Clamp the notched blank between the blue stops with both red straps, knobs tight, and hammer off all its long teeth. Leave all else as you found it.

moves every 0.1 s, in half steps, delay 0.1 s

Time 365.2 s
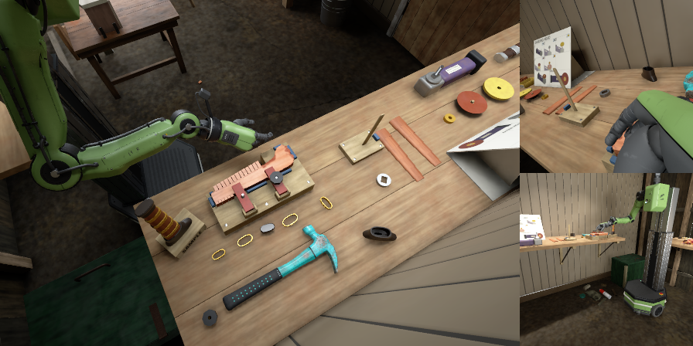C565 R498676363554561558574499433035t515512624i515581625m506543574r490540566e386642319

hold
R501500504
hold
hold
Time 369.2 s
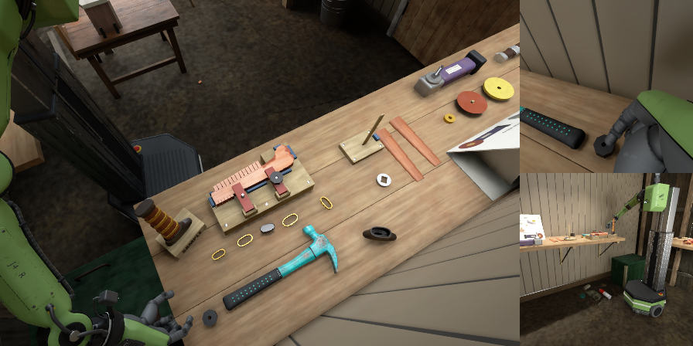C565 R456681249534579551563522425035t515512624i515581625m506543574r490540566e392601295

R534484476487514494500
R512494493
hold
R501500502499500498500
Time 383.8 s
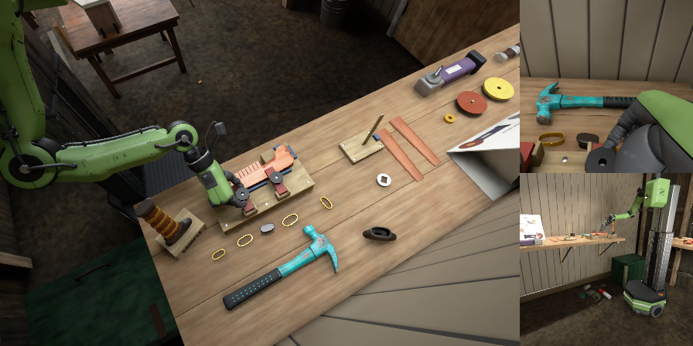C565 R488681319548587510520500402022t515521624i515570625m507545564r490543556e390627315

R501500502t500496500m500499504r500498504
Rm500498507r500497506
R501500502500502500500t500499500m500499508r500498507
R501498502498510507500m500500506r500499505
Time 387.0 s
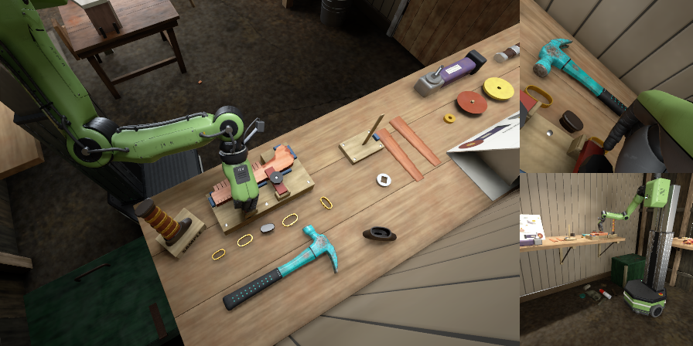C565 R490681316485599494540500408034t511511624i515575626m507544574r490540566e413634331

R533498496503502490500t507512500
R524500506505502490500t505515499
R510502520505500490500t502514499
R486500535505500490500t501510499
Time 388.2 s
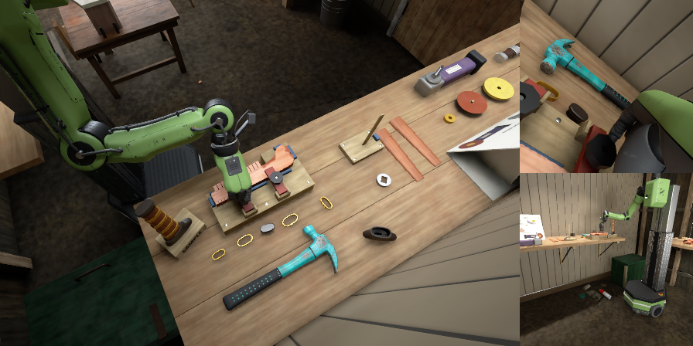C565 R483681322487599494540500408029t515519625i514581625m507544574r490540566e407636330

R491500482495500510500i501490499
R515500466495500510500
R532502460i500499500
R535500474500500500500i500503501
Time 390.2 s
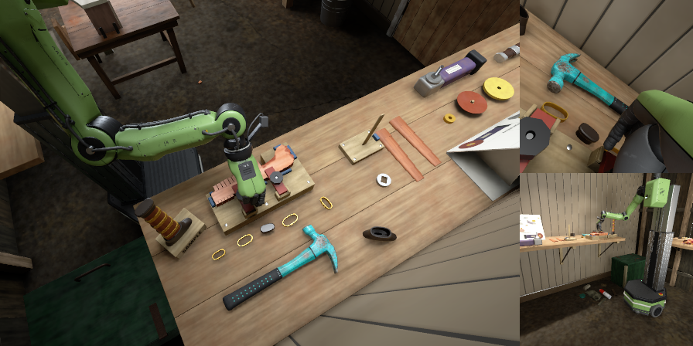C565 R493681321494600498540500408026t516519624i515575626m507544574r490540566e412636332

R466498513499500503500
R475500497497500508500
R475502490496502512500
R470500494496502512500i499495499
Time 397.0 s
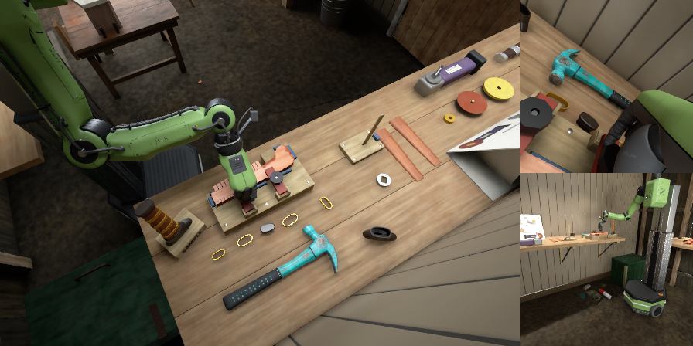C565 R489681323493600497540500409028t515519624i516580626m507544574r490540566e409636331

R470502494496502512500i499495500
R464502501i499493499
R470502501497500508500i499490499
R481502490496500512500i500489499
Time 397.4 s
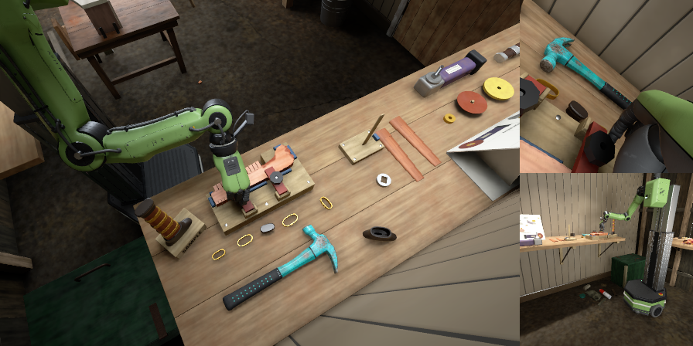C565 R483682322488599494540500408029t515518624i514581625m507544574r490540566e407636330

R503500475496500512500i501490499
R527500459497500508500i501496500
R536500465i500502500
R531498486503500497500i500504501
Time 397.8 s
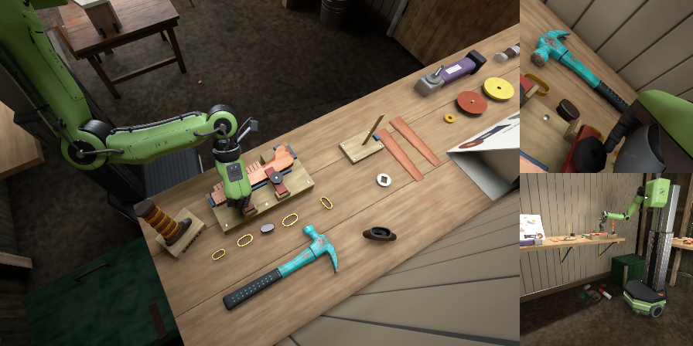C565 R486682315481598492540500408025t515517624i515571625m507544574r490540566e411634330

R526498505503500490500
R527496509504500488500t504504500i500502500
R530498506505500490500t506507500i500501500
R533500498503500492500t507509500
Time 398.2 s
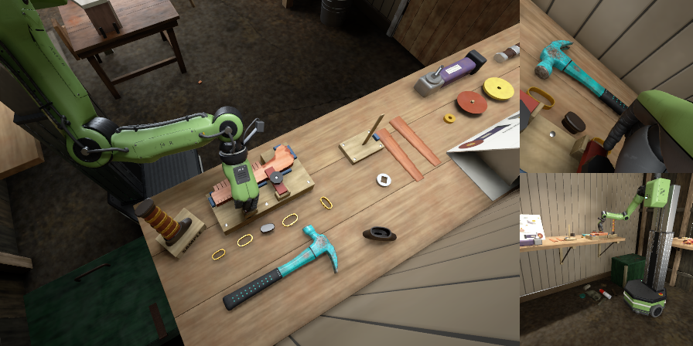C565 R491682316487599494540500408034t512510624i515575625m507544574r490540566e413634331

R530500499503500492500t506512500
R520500512505500490500t504514499
R498500529504500488500t501512499
R473500541505500490500t499503500
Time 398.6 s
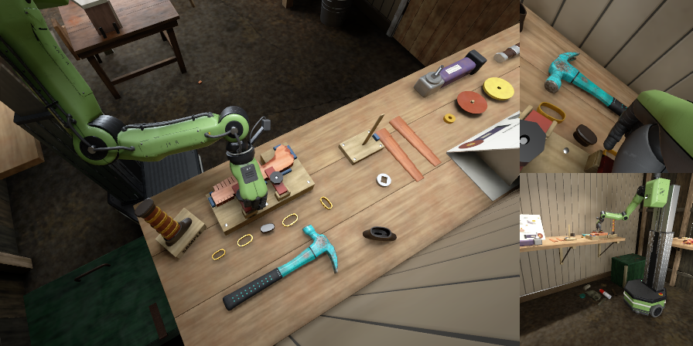C565 R496682318492600497540500408023t518521624i515575625m507544574r490540566e415634333

R462498534t497496500
R467500515500500504500
R475500497497500510500t498496500
R475502490496500512500
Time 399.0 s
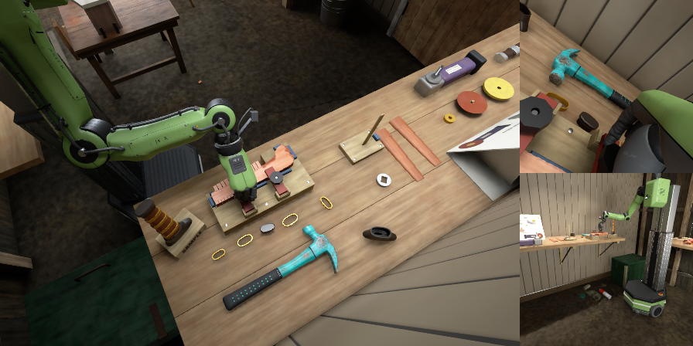C565 R489682323493600497540500409027t516519624i516580626m507544574r490540566e409636331

R470502494495502510500i499494499
R465502503497502508500
R470502501497500510500i499491499
R481502490496500512500i500489499
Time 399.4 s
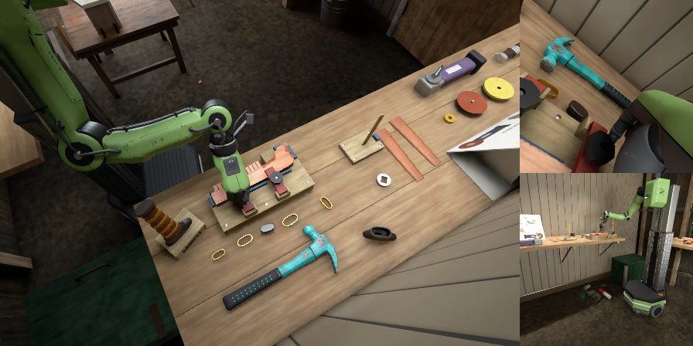C565 R483682322488599494540500408029t515518624i514581625m507544574r490540566e407636330

R503500473496500512500i501490499
R525500460497500508500i501495500
R536500465499500503500i500502501
R533498485502500495500i500504501
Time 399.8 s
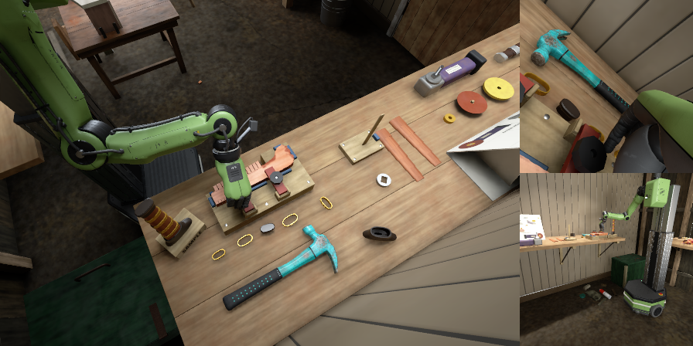C565 R485682316481598492540500408024t515518624i515571625m507544574r490540566e409635330

R526498505503500490500i500504500
R525496510505500490500t504504500i500502500
R530498506505500490500t506506500
R535498497503500490500t507509500
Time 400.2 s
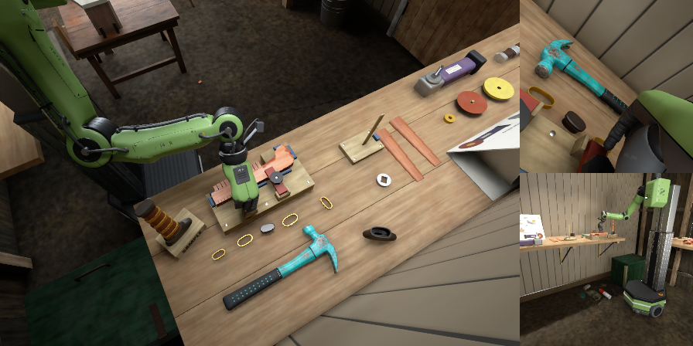C565 R491682316487599494540500408034t511510624i515575625m507544574r490540566e413634331

R530498501503500492500t507512500
R520500512505500490500t505515499
R498502529505500490500t502512499
R473500540505500490500t499502500
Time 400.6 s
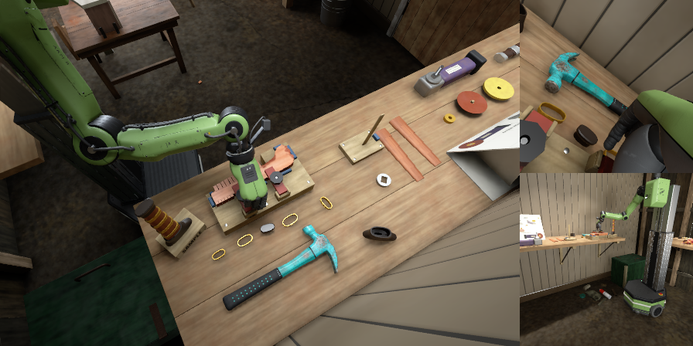C565 R495682319493600497540500408022t518523624i515575625m507544574r490540566e414635333

R462498536502500495500t497496500
R467498515499500503500
R475500497497500510500t498496500
R475504490496502512500
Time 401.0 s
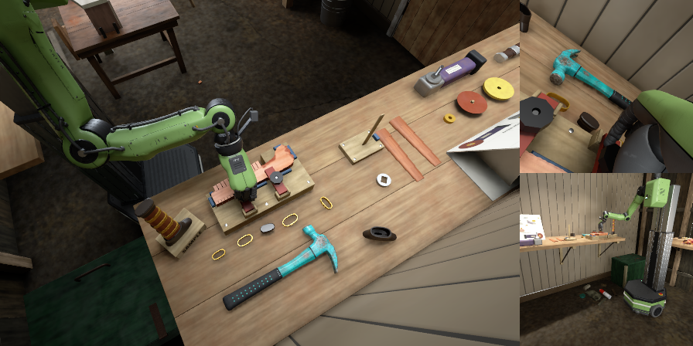C565 R489682323493600497541500409027t516519624i516579626m507544574r490540566e409636331

R467502493496502512500i499495499
R464500501497500510500i499493499
R470502501497500508500i500490499
R483502489495500510500i501489499
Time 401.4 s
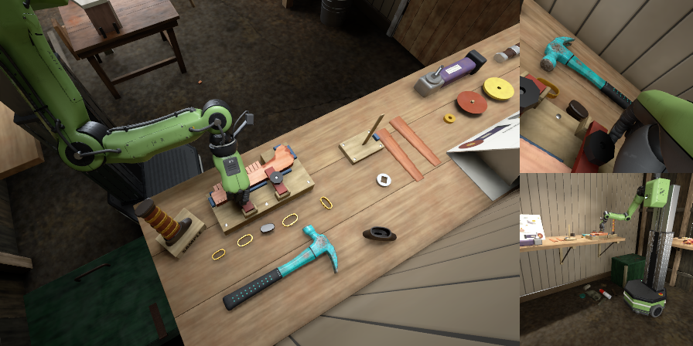C565 R483682322488599494540500408029t515518624i514581625m507544574r490540566e407636330

R503500473496500512500i501490499
R526500462497500510500i500494500
R536500467499500503500i500502501
R531498486502500495500i500505501
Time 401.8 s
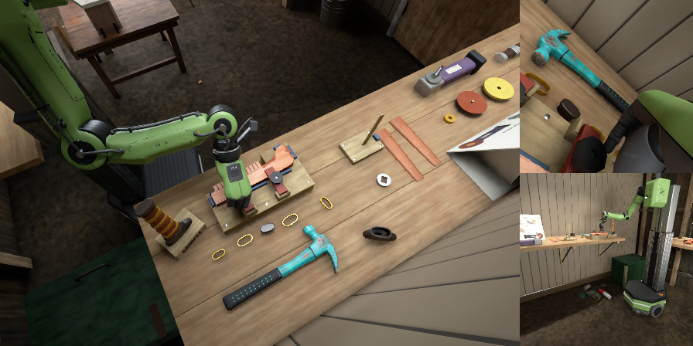C565 R486682315481598492540500408025t515517624i515571625m507544574r490540566e411634330

R525498503503500490500
R525496510505500490500t504505500
R530498506505500490500t505507500
R533500498503500492500t506509500
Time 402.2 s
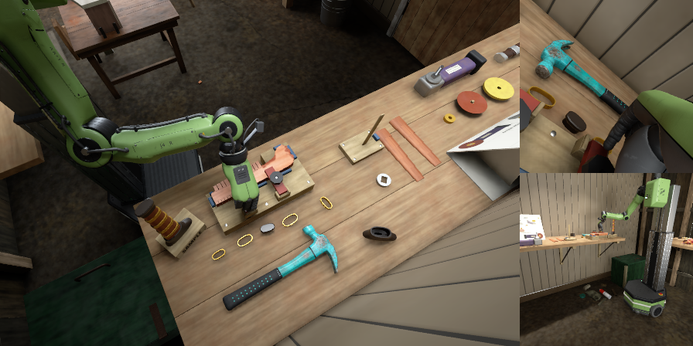C565 R491682317487599494540500408034t512510624i515575625m507544574r490540566e413635332

R530500499503500492500t506512500
R520500512505502490500t504514499
R506500517505500490500t502512499
R501500513t499503500
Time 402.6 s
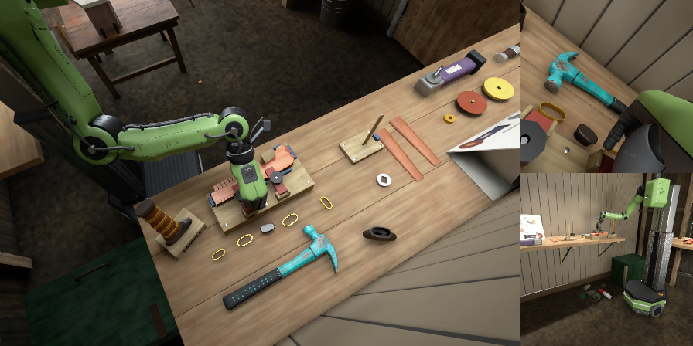C565 R496682318493600497540500408022t518523624i515575625m507544574r490540566e415635333

Rt497497500
R501498502t497495500
Rt498496500
R491500510501500497500
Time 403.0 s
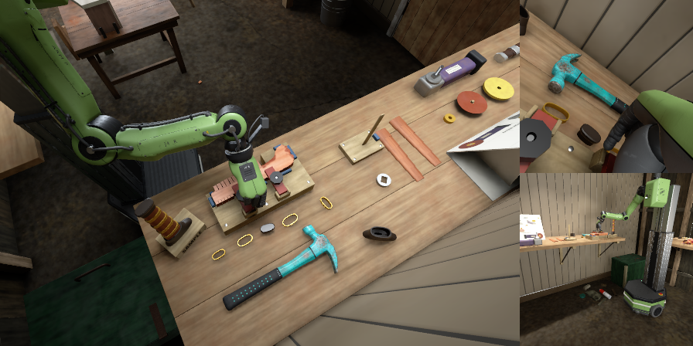C565 R496682319494600497540500408025t515519624i515575625m507544574r490540566e414635333

R473500530502500495500
R463500531501500497500
R466500513500500504500
R473500497497502510500
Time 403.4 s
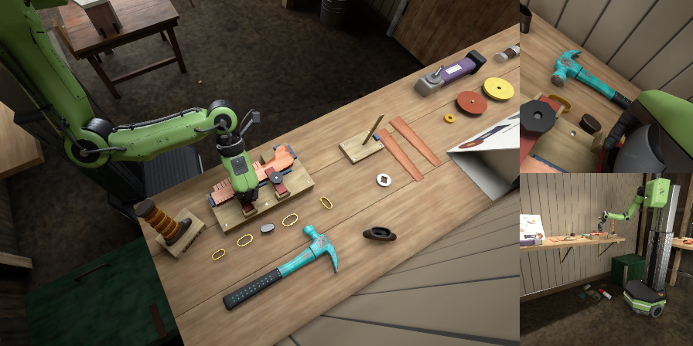C565 R490682323496600498540500408026t515519624i515576626m507544574r490540566e410636332

R473502491496502512500
R469502493495500510500i499495499
R464502501497500508500i498492499
R468500500497502510500i499490499
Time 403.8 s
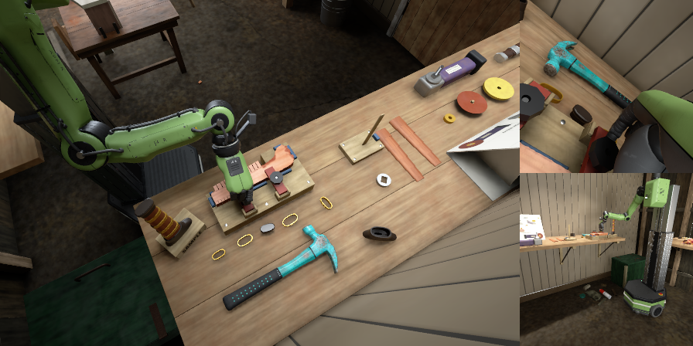C565 R486682322489599495541500409030t515519624i516583626m507544574r490540566e408636331

R479500489496502512500i499487499
R501500474495500510500i500489499
R525500460497500508500i500497500
R538500464i500503501
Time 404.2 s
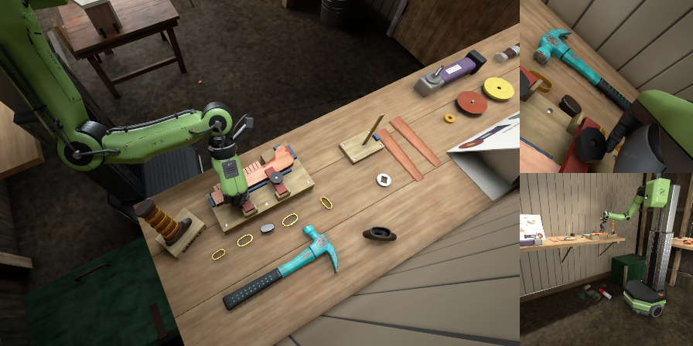C565 R484682317482598492540500408024t515518624i514571625m507544574r490540566e409635330

R534500487503500497500
R526498505503500492500i500503500
R525496510504500488500t505504500
R530498506504500488500t507505500
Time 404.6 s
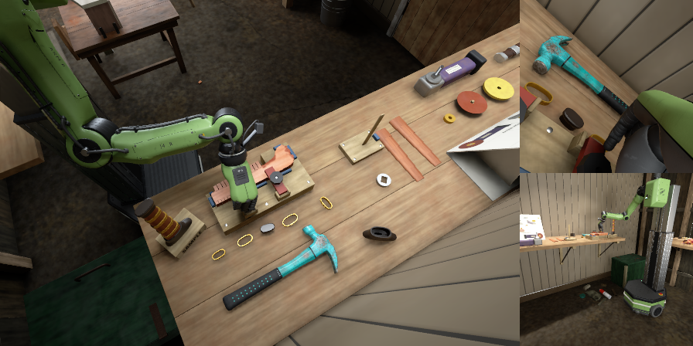C565 R489682316485599494540500408031t507513624i515575625m507544574r490540566e413635331

R536498499503500490500t510507500
R536498503505500490500t515510500
R530496516504502488500t519515500
R512496530506502487500t521520500
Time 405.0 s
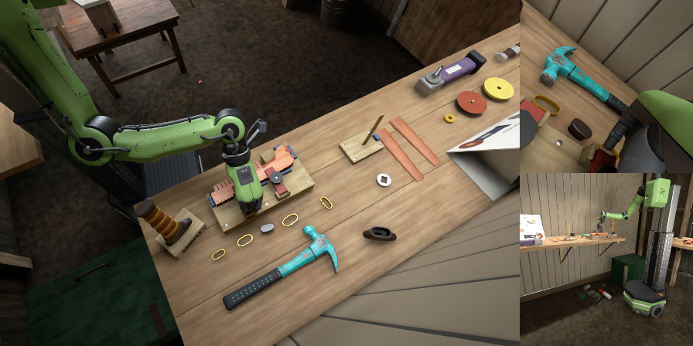C565 R495682318492600496540500409030t516514624i515575625m507544574r490540566e414635332

R478500538505502492500t507511499
R462500534t496499501
R465498514499500503500t493495501
R473500497497500510500t494494501
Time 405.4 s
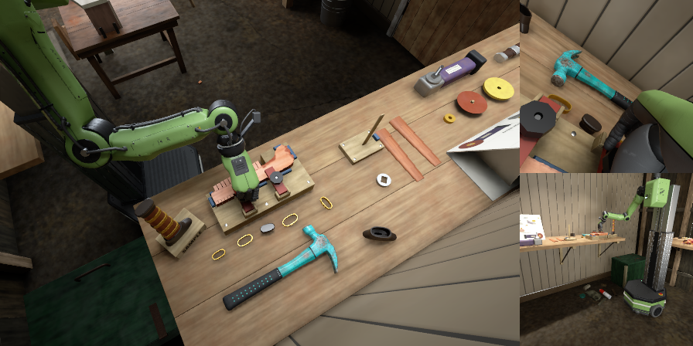C565 R490682323496600498540500408025t518521624i515579625m507544574r490540566e409636332

R475502490496500512500t497497500i500496500
R470502494496500512500i500494500
R462500502497502510500i499493500
R463502499497502510500i498490499
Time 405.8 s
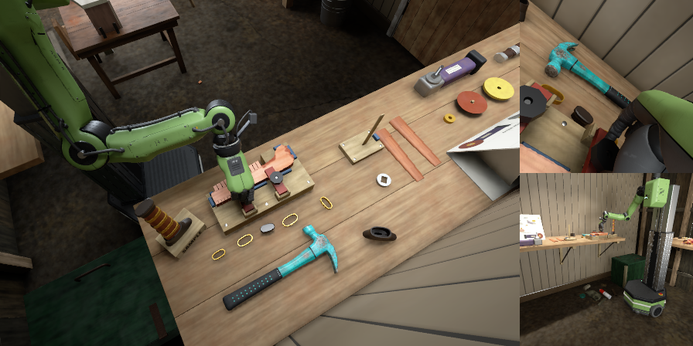C565 R486682322489599495541500409030t515519624i517584626m507544574r490540566e408636331

R477500490495500510500i499487499
R490500485495500510500i501487499
R500500489i501497500
Ri500503500
